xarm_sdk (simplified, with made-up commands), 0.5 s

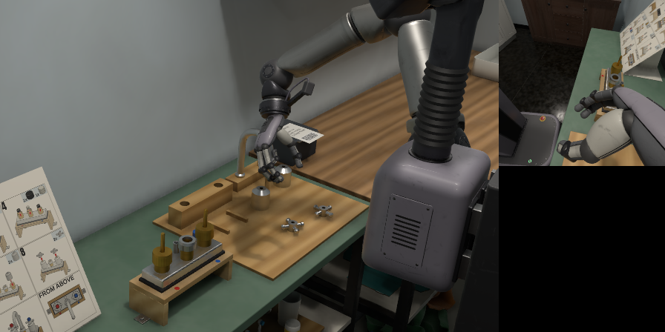R 358 -139 234, -64 0 -77, 33 90 -28, 44, tips 13 11 104, 20 67 105, 6 68 105, -8 34 55. Base. Camera -210 1127 928, 41 -79 -45, -87 -49 7
arm.set_servo_cartesian([358.0, -139.1, 233.7, -160.2, -35.4, 148.2])
arm.set_gripper_position(467)
arm.move_thumb(12.6, 10.8, 104.1)
arm.move_index(20.3, 67.4, 105.4)
arm.move_middle(5.6, 68.0, 105.5)
arm.move_ring(-8.4, 34.0, 55.2)
base.move(0.0, 0.0, 0.0)

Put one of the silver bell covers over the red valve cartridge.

arm.set_servo_cartesian([382.4, -165.0, 235.0, -150.0, -23.7, 140.6])
arm.set_gripper_position(465)
arm.move_thumb(11.9, 11.1, 105.0)
arm.move_index(20.3, 67.2, 105.4)
arm.move_middle(5.5, 68.5, 105.1)
arm.move_ring(-8.4, 34.0, 55.3)
